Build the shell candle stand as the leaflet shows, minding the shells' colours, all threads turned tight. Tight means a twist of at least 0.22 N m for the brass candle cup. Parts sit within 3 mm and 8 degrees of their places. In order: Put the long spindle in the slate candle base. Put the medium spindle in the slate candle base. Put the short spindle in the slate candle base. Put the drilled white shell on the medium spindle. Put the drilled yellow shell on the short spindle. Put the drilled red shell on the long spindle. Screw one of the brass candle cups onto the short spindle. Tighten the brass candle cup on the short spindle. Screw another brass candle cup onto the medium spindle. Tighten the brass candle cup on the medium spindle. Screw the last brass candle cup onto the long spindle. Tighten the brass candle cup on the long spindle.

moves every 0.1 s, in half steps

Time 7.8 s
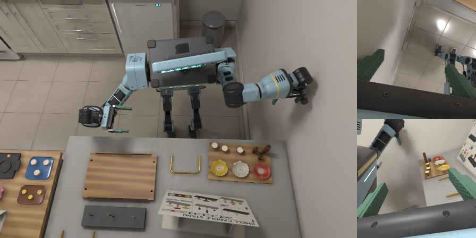C563 R432775387600507494493507400110e381837430 L632783416500600499400500492110e558743402

hold
L497500508
L492500524
L485498549
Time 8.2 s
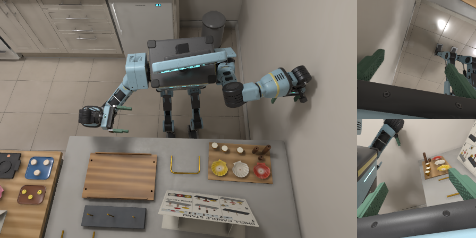C563 R432775387600507494493507400110e381837430 L631783419500600499400500492110e557742402

L477498575
L472498591e494474517
L470500598503500500500e502486509
L470498601e513492505
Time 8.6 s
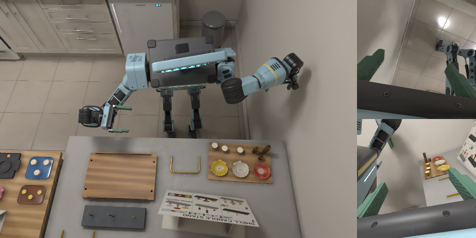C563 R432774387600507494493507400110e381837430 L625783439501600499400501492110e556738404

L470500601e527500500
L469500599e532496503
L470500595e529480514
L475498580e528478515
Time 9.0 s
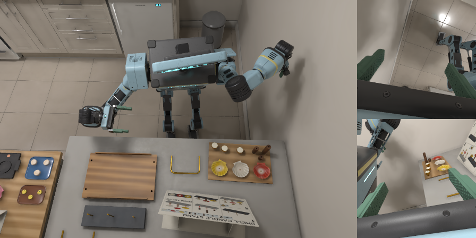C563 R432775387600507494493507400110e381837430 L619783457501600499400501492110e562736406

L482498557e532496506
L490500534e527508497
hold
L500500503501500501500
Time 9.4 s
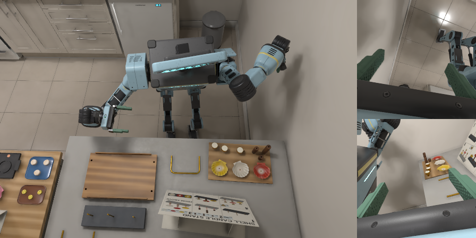C563 R432775387600507494493507400110e381837430 L617783465500600500400500492110e567736406

L500500500
hold
R500496500e496492504 L500496500e509506495
R500484500e487476512 L500484500e523514487
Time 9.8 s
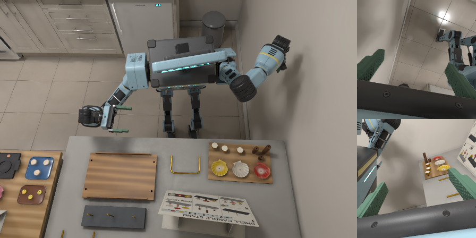C563 R432774387600507494493507400110e380837431 L617783465500600500400500492110e567736406

R500468503e481458518 L501470501e532510484
R500454503497500500500e481446518 L501456501499500499500e533500489
R500444503e481438512 L500446503e530490494
R500446500e485440511 L500448503499500501500e523482498
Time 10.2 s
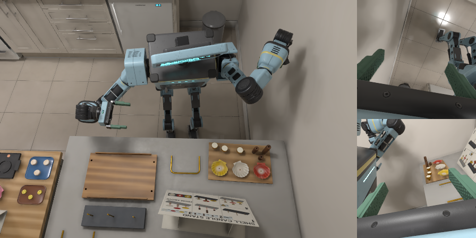C563 R432764388600507494493506400110e376826434 L617774465501600499400501492110e574736404

R500450500e490444509 L499454501e515478502
R500456500e494450511 L500458500e510476502
R499458501e495450513 L500458500e507476505
R499460501e497452514 L501462501e505476506
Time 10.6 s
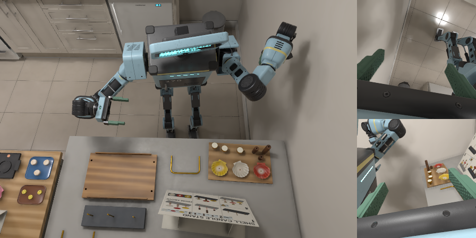C563 R432754388600507494493506400110e374814436 L617764465500600499400500492110e576731404

R501458501e497450514 L500460503e505478506
R500458500e495448515 L500458500e504480507
R499464499e496450517 L500462497e501484507
R500474497e498454521 L500470497e498492507
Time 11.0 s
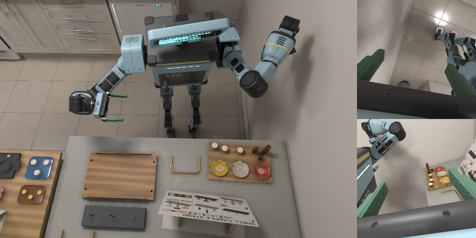C563 R432745388600507494493506400110e374803439 L617754465500600499400500492110e577727406

R502488496503500500500e499462525 L500482497501500499500e500506506
R500502494e498480518 L500494497503500500500e503518500
Le506516497
R500502497
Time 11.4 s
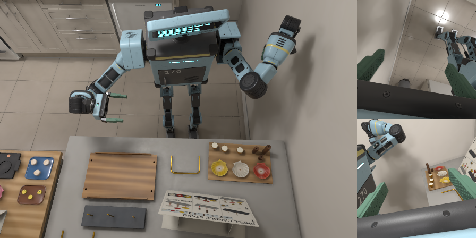C563 R432745387600507494493507400110e373798443 L617753465500600501400500492110e577730406

L500496500
R500496503
L500500500 B500500501
B503499508
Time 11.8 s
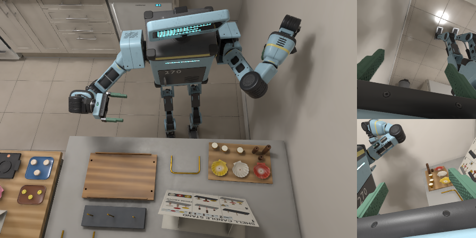C563 R432745387600507494493507400110e373798442 L617753465500600500400500492110e578729406

B507499520
B512498534
B516498546
B519497556
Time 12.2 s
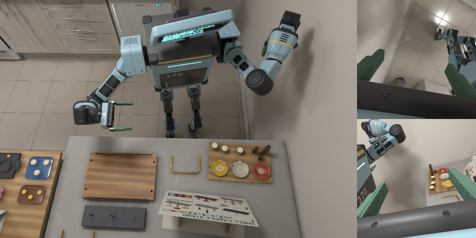C563 R444744375600507505505507400110e378798427 L618753473500600500402500481110e584729409

B522497563
B524497570
B526497576
B527496578
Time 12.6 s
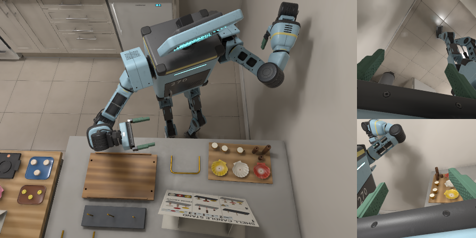C563 R468744356596507526526507404110e392798394 L619753489500600500408500461110e598729419

B527496577
B526497575
B524497570
B521497563
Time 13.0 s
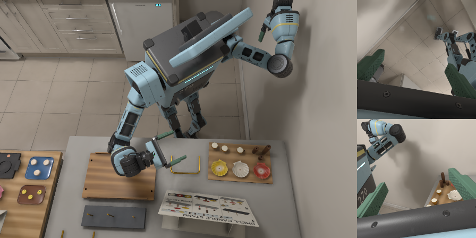C563 R498744342588507547546507412110e416798361 L616753504500600500419500442110e611729432

B518497554
B515498545
B512498533
B507499520
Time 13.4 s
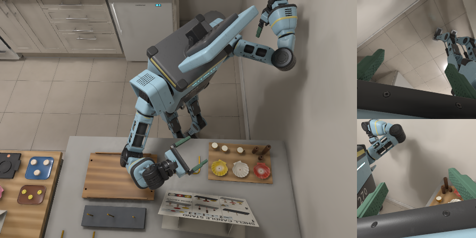C563 R515744337582507557557507418110e434798345 L612753512500600500427500432110e617729442

B503500508
hold
hold
hold
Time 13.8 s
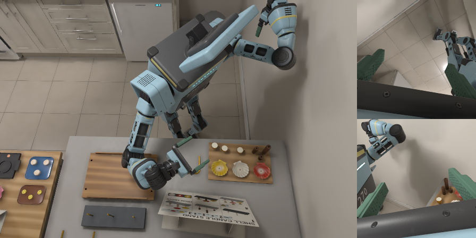C563 R516744338582507557557507418110e436798343 L612753513500600500427500432110e618729443

hold
hold
hold
R501502501
R514508503497502503500
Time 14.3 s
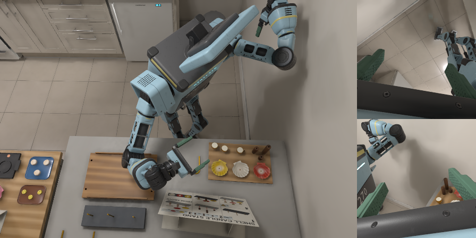C563 R516744337582507557557507418110e436798343 L612753513500600500427500432110e618729443

R532518508495506507493
R556530517491512511500
R574544524489516515492
R584550526488518516500
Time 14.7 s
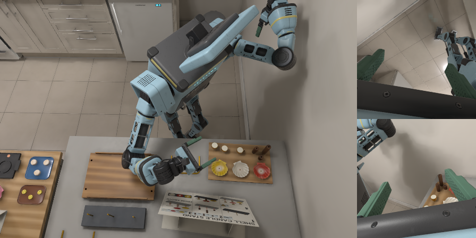C563 R527751340585516550550506414098e436798343 L612753513500600500427500432110e618729443

R589552527489520518494
R589550527489520518500
R587552526488520519495e539492480
R587552526489520521500
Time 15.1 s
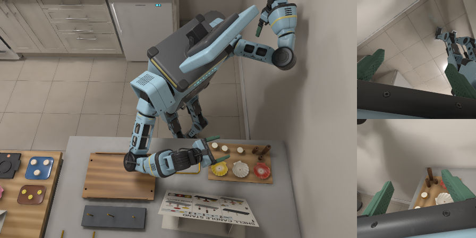C563 R546762346588532536537505407087e442796339 L612753513500600500427500432110e618729443

R588552528491520519494
R588550528491520519500
R587550526492520521495
R588552525493520522500
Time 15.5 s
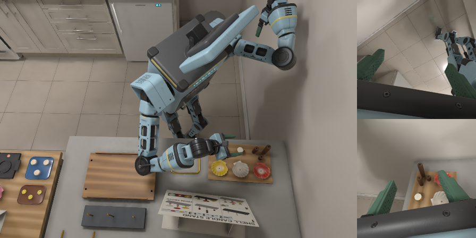C563 R565773352586547521522503403076e458795336 L612753513500600500427500432110e618729443

R587552526495518521494
R587550526495518521500
R588550528495520521495
R585550528496520522500
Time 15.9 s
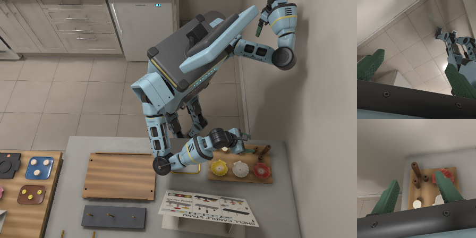C563 R581782357580559510510502401065e479796338 L612753513500600500427500432110e618729443

R585552528496520522494
R585550528496520522500
R585550528499518523495
R582548528500518521500
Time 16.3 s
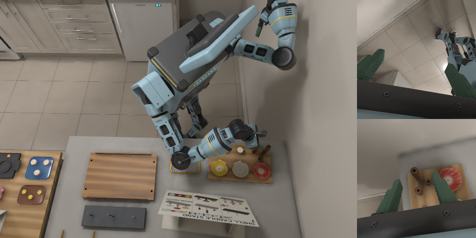C563 R602794363569573497494501400054e500794345 L612753513500600500427500432110e618729443

R578546526499518520500
R560536521501514516500
R539524513501510510500
R518512505500506506500
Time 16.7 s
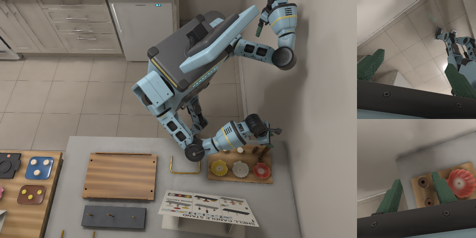C563 R615802368559580491484500401054e514790354 L612753513500600500427500432110e618729443

hold
R500500500
hold
R500502500
R503512497
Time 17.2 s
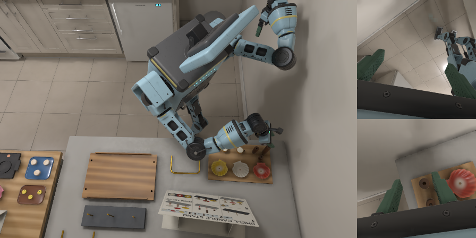C563 R616803368558581490483500401054e515790354 L612753513500600500427500432110e618729443

R503528494
R502550490
R502566487
R503566489501498499500e483532511
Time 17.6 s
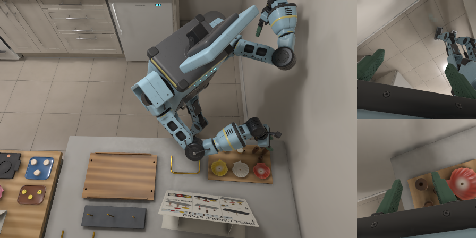C563 R616813366558581490483500401054e513794355 L612753513500600500427500432110e618729443

R503558494
R503546497
R501530499
R499516499
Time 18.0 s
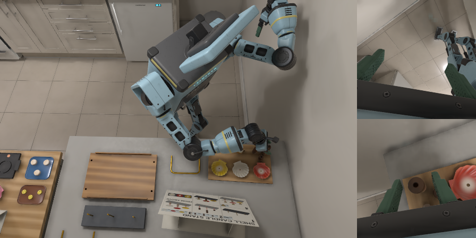C563 R617823365559581491484500401054e511798357 L612753513500600500427500432110e618729443

hold
R500500500
R500500500500500500494
hold
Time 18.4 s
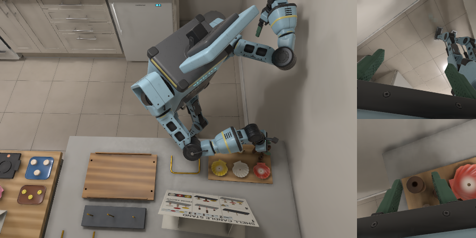C563 R617823365559580491484500401053e511798357 L612753513500600500427500432110e618729443

hold
R500500500500500500494
hold
R500500500500500500494
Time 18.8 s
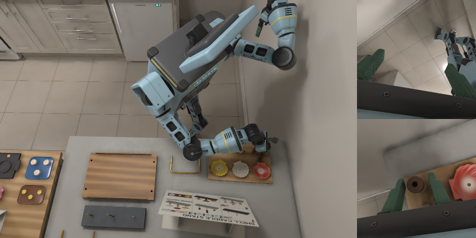C563 R617823365559580491484500401042e511798357 L612753513500600500427500432110e618729443

hold
R500500500500500500494
hold
R500500500500500500494
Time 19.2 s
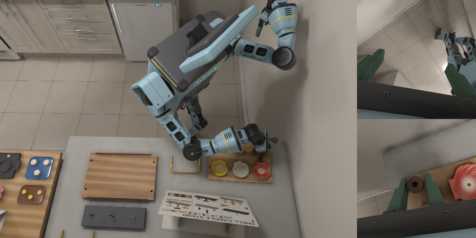C563 R617823365559580491484500401030e511798357 L612753513500600500427500432110e618729443

hold
R500500500500500500494
hold
hold
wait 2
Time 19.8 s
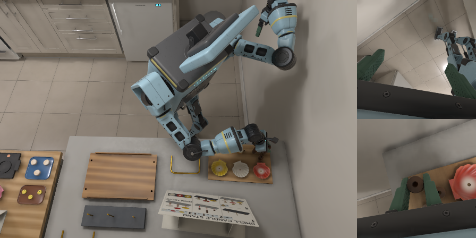C563 R617823365559580491484500401025e511798357 L612753513500600500427500432110e618729443

R500482500
R500460500
R499432499500502500500
R494412497500504500500
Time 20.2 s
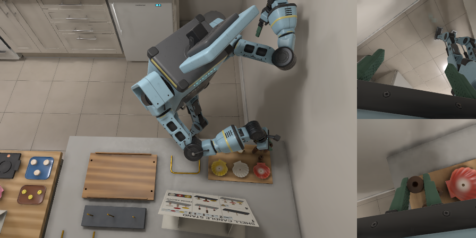C563 R616815365559580490484500401025e512795355 L612753513500600500427500432110e618729443

R486398494500506500500
R474398489500510500500
R456408481500514500500
R437422473499514501500
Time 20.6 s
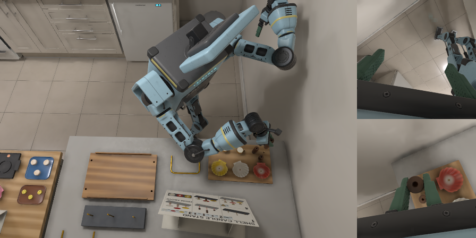C563 R609792362558580485475500403025e513787351 L612753513500600500427500432110e618729443

R418448467500512503500e455480451
R404472463501512501500e434490446
R396490460501512501500e420502451
R396498460501510501500e410496449
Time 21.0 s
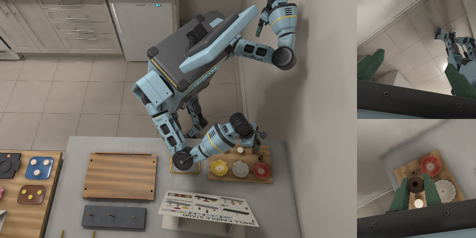C563 R588786354557580480467500406025e501785340 L612753513500600500427500432110e618729443

R397502462501510501500e404494452
R397504462501510501500
R394502461501510501500
R394504461500510503500
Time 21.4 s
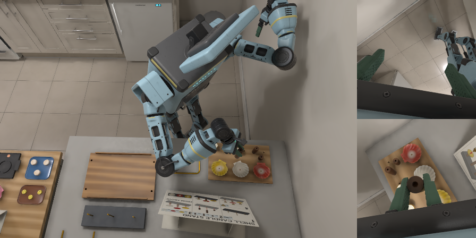C563 R566786346555580477460501408025e480785332 L612753513500600500427500432110e618729443

R397502462499510501500
R397502459500510500500
R402502449501510501500
R408500438501510501500
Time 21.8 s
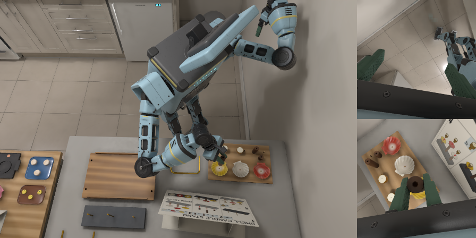C563 R545786336553580472453500411025e457784330 L612753513500600500427500432110e618729443

R411496432500510500500
R412496434500510500500
R409498437501510501500
R409498442501510501500
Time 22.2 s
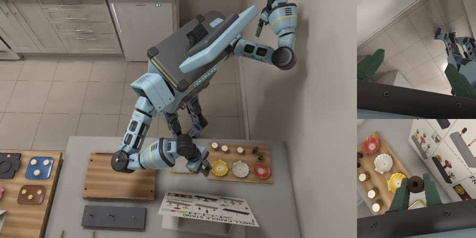C563 R528785323551581469448501415025e431776333 L612753513500600500427500432110e618729443

R424498458500508500500
R442500472500506500500
R450500478499504501500
R451500479500504500500
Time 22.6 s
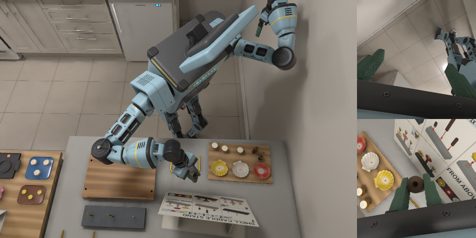C563 R513785316549581467444500417025e413760340 L612753513500600500427500432110e618729443

R447500484500504500500e438340554
R444500486500504500500e456356559
R443498485500506500500
R436500483500506500500
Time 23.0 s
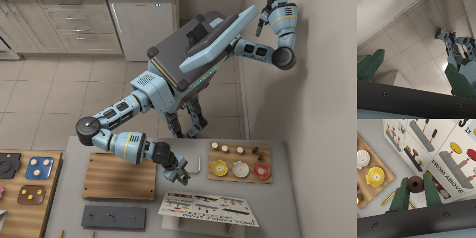C563 R501785312548580465441500419025e403731352 L612753513500600500427500432110e618729443

R414500484500506500500
R396502487500510500500
R388502494500512500500
R388504497500510500500
